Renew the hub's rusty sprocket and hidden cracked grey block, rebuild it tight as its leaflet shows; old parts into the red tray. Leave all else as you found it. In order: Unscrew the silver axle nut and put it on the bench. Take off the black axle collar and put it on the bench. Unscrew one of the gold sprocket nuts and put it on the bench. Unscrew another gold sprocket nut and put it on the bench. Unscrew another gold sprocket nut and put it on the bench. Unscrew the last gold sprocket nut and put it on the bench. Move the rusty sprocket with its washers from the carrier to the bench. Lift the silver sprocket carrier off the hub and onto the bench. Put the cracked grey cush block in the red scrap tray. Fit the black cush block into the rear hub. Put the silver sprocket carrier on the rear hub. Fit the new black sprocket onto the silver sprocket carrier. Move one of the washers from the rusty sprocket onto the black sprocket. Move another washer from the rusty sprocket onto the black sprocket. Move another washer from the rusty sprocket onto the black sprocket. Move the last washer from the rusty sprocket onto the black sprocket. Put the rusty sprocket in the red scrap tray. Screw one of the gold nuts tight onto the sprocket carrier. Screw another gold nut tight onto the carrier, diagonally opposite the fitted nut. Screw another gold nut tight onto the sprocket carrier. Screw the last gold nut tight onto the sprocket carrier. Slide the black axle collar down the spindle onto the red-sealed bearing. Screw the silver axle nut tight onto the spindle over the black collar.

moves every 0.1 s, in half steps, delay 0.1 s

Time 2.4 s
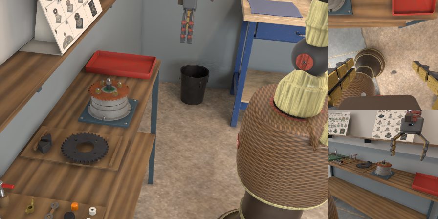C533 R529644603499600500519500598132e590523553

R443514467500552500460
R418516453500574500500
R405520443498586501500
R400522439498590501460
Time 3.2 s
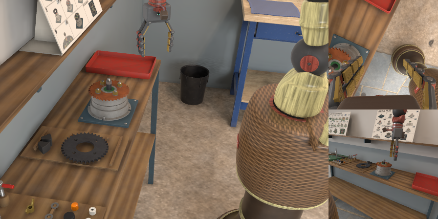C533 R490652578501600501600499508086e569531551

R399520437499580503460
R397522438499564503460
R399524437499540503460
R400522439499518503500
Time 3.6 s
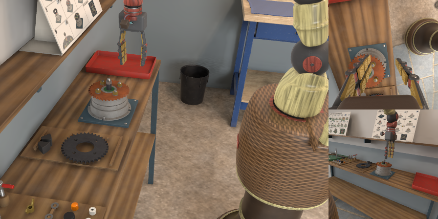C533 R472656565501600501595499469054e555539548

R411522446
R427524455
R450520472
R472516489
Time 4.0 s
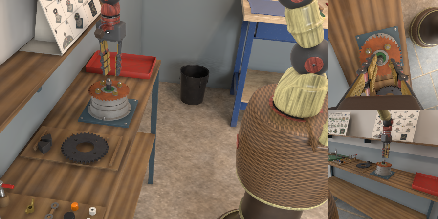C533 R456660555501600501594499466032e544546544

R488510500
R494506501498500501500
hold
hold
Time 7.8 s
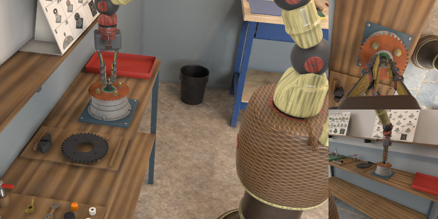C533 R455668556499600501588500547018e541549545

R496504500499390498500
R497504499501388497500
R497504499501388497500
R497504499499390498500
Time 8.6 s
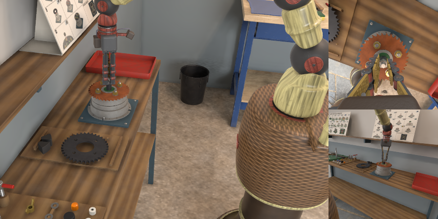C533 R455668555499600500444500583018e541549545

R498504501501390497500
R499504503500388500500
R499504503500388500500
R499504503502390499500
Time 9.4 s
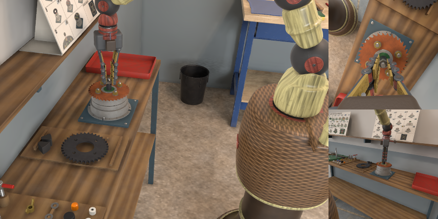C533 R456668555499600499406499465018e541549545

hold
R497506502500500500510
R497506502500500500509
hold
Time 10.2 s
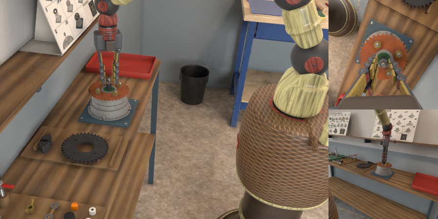C533 R456668555500600499401500488027e541549545

R495504503500610500500
R495504503499612498500
R495504503499612498500
R495504503500610500500
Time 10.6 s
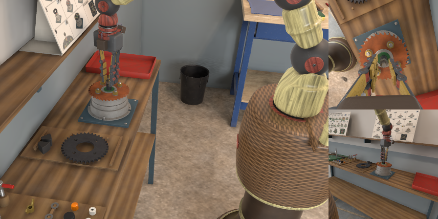C533 R456668555500600499424500565027e541550545

R495504503500610500500
R495504503499612498500
R496504505499612498500
R496504505500610500500
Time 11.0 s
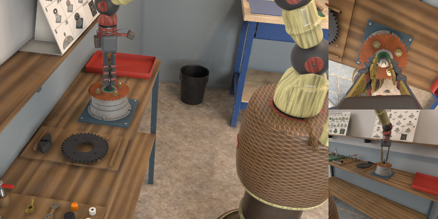C533 R455668555500600500498500600027e541550545

R498504504500610500500
R497504502499612498500
R497504502499612498500
R498504504500610500500
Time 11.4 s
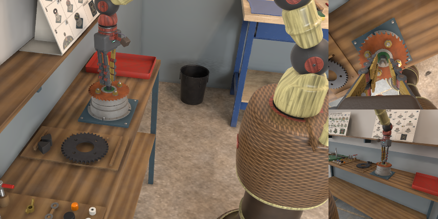C533 R455668555500600500573500568027e541550545

R498504504500610500500
R498504504500612500500
R497504502499612498500
R497504502499610498500
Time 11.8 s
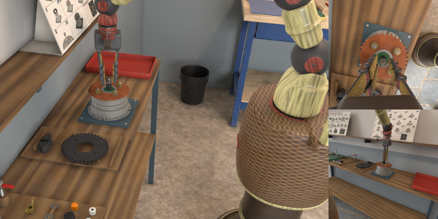C533 R456668556500600500600500491027e541550545

R497504502500602500486
R497504502500564500500
hold
R497504502500504500500
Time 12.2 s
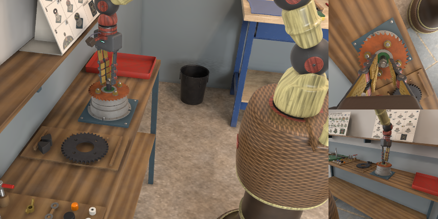C533 R456668555500600500578500437026e541550545

R497504502500494500500
R495504503500454500500
R497504502499412498500
R497504502499392498500
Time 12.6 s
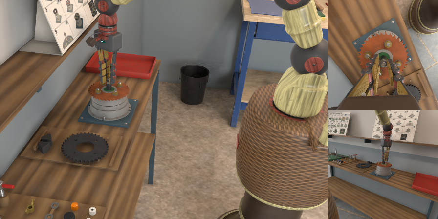C533 R456668556500600500590500457019e541550545

R497504502500388500493
R497504502500388500504
R497504502499390498500
R497504502499390498500
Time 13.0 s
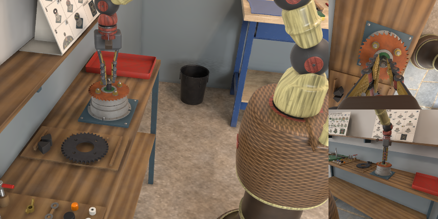C533 R455668556500600500588500547018e541550545

R497504502502388499500
R497504502502388499500
R498504501499390498500
R498504501499390498500
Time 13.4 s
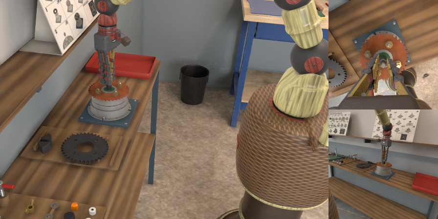C533 R455668555499600500524500597018e541549545

R498504501502388499500
R498504501502388499500
R498504501501390497500
R498504501501390497500
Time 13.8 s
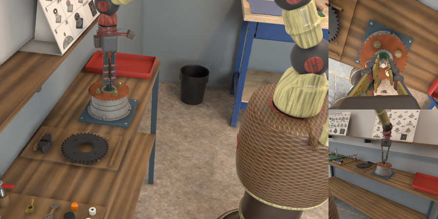C533 R455668555499600500453500588018e541549545

R499504503500388500500
R499504503500388500500
R499504503502390499500
R499504503502390499500
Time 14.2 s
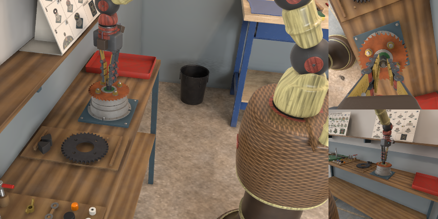C533 R455668555499600499401499514018e542549545

R499504503502396499500
R498504504499436498500
R498504504499478498500
hold
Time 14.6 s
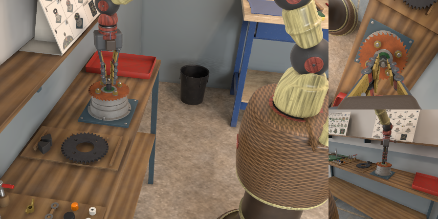C533 R456668555500600499406499465018e541549545

hold
R497504502502500499510
R497504502502500499509
hold
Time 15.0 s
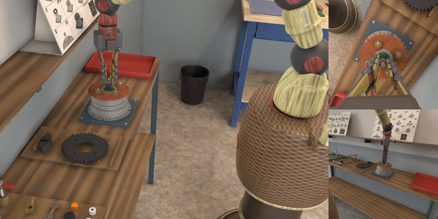C533 R456668555500600500407500464018e541549545

R498504504499508498500
R497504502499548498500
R495504503500588500500
R494504501500606500500
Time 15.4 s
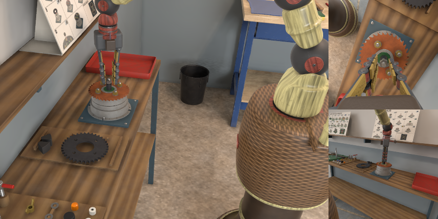C533 R456668555500600500400500498027e541549545

R495504503500610500500
R495504503499612498500
R495504503499612498500
R495504503500612500500
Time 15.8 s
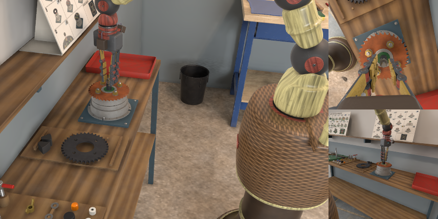C533 R456668555500600499424500565027e541550545

R495504503500610500500
R495504503499610498500
R496504505499612498500
R496504505500612500500
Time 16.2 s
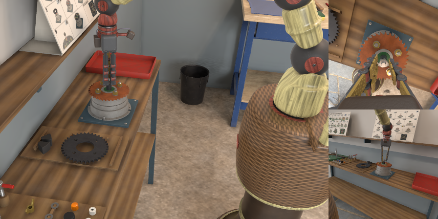C533 R455668555500600500498500600027e541550545

R498504504500610500500
R497504502499610498500
R497504502499612498500
R498504504500612500500
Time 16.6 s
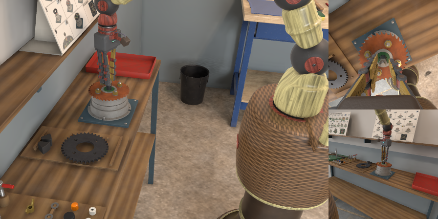C533 R455668555500600500580500560027e541550545

R498504504500610500500
R498504504500610500500
R497504502499610498500
R498504501499612498500
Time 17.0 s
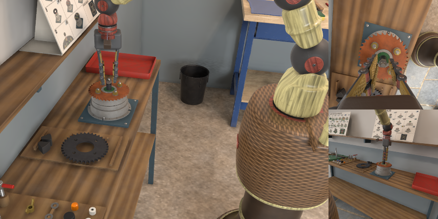C533 R456668556500600500600500492027e541550545

R497504502500604500486
R497504502500564500500
R497504502500522500500
hold
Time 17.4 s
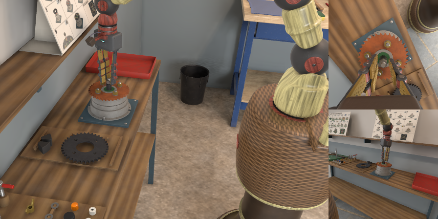C533 R456668556500600500577500437022e541549545

R497504502500492500500
R497504502499454498500
R497504502499412498500
R497504502500392500493
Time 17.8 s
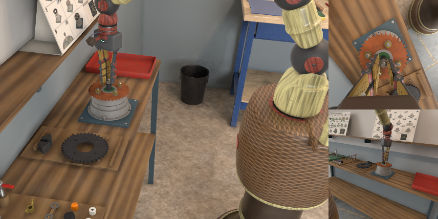C533 R456668556500600500590499457018e541550545

R497504502500390500504
R497504502500390500500
R497504502500388500500
R497504502499388498500
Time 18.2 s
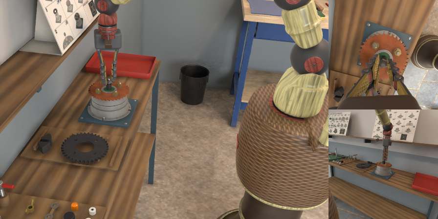C533 R455668556500600500593500538018e541549545

R496504500501390497500
R498504501502390499500
R498504501500388500500
R498504501499388498500
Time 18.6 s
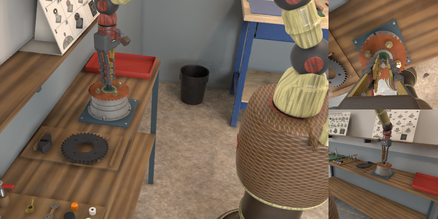C533 R455668555499600500524500597018e542549545

R498504501501390497500
R498504501501390497500
R498504501501388497500
R498504501500388500500
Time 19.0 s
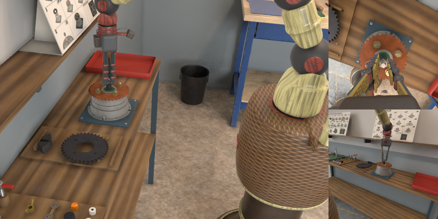C533 R455668555499600500453500588018e541549545

R499504503500390500500
R499504503502390499500
R499504503502388499500
R499504503502388499500
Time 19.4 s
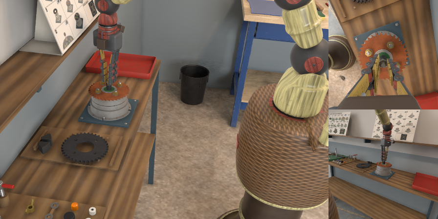C533 R455668555499600499403500524018e542549545

R499504503500398500500
R498504504500436500500
hold
R498504504502496499500
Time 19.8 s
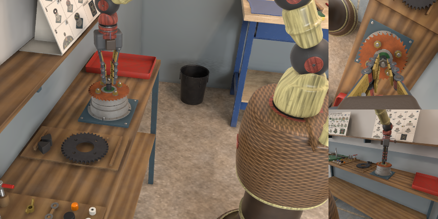C533 R456668555499600499406499465018e542549545

hold
hold
R498504504499500498510
R498504504499500498509
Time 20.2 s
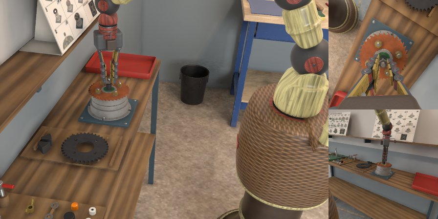C533 R456668555500600499407499464018e542549545

hold
R497504502500510500500
R495504503500548500500
R494506501499588498500
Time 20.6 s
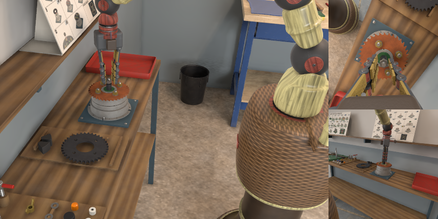C533 R456668555499600499404499471028e542549545

R494506501499608498500
R495504503501612497500
R495502503502610499500
R495504503500610500500
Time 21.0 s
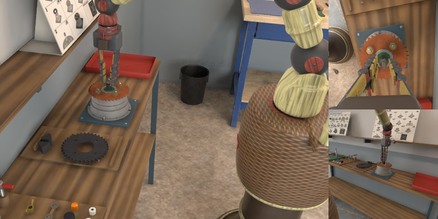C533 R455668555500600500412500548027e541549545

R495504503500612500500
R496504505499612498500
R495504503499610498500
R495504503500610500500
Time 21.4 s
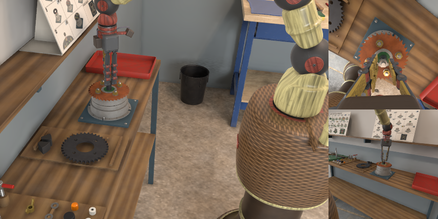C533 R455668555500600500487500599027e541550545

R498504504500612500500
R499504503500612500500
R498504504500610500500
R495504503499610498500
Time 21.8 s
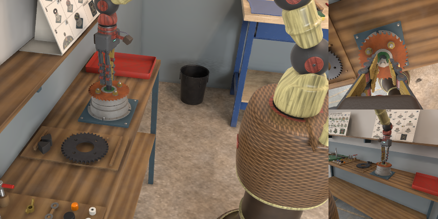C533 R456668555500600500557500582027e541549545

R495504503499612498500
R498504504500612500500
R499504503500610500500
R498504501500610500500
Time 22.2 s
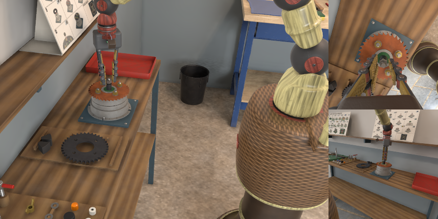C533 R456668556500600500599500512027e541549545

R497504502500612500500
R497504502500604500486
R497504502500564500500
hold
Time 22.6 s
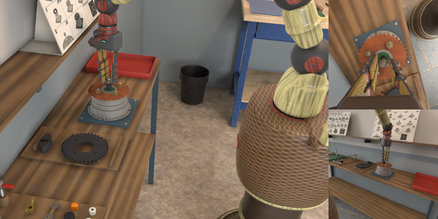C533 R456668556500600500580500440027e541549545

R497504502499502498500
R497504502499494498500
R497504502500454500500
R497504502500412500500
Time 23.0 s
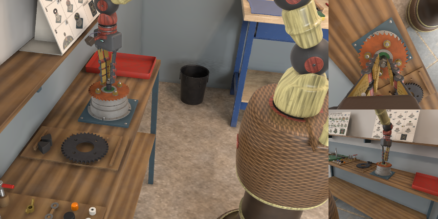C533 R456668556500600500586500448018e541549545

R497504502499392498493
R497504502499388498504
R497504502499388498500
R497504502499390498500
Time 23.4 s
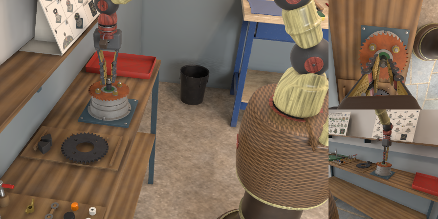C533 R455668556500600500598500518018e541549545

R497504502500390500500
R497504502500390500500
R497504502501388497500
R498504501501388497500
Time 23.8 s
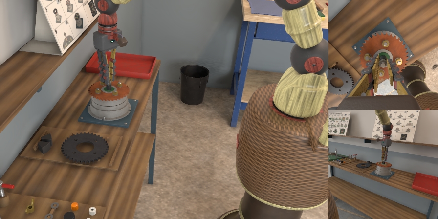C533 R455668556499600500553500585018e541549545

R498504501500390500500
R498504501500390500500
R498504501501388497500
R498504501501388497500
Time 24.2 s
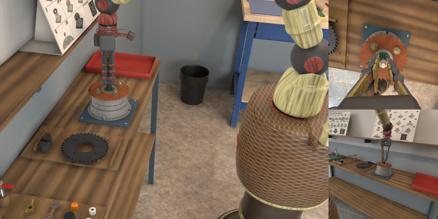C533 R455668555499600499472500596018e542549545

R498504501502390499500
R499504503500390500500
R499504503500388500500
R499504503502388499500
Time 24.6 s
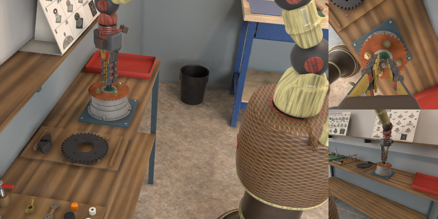C533 R455667555499600499410500544018e542549545

R499504503502390499500
R499504503502398499500
R499504503500436500500
R498504504500476500500
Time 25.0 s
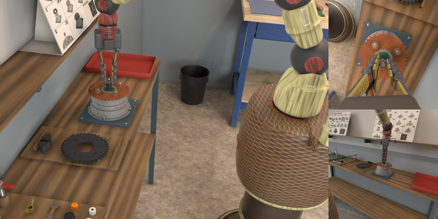C533 R456667555500600499405499469018e542549545

hold
hold
R498504504499500498510
R498504504499500498509
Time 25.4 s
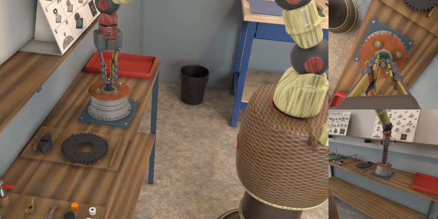C533 R456667555500600499407499464018e542549545

hold
R498504504502510499500
R498504504502548499500
R497504502499590498500
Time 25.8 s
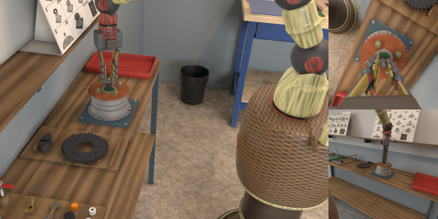C533 R456667555500600500401500487028e542549545

R495504503499608498500
R495506503500612500500
R495504503500612500500
R497504502499610498500
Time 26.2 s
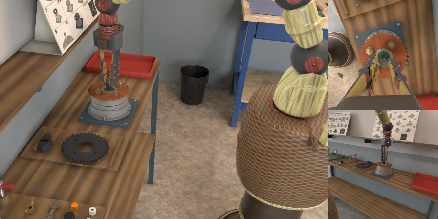C533 R456667555499600500418500557027e542549545

R497504502499610498500
R495504503500612500500
R495504503500612500500
R497504502499610498500
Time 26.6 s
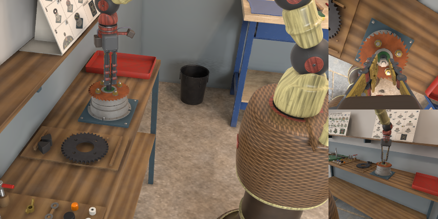C533 R456667555500600500498500600027e542549545

R497504502499610498500
R495504503500610500500
R497504502500612500500
R497504502499612498500
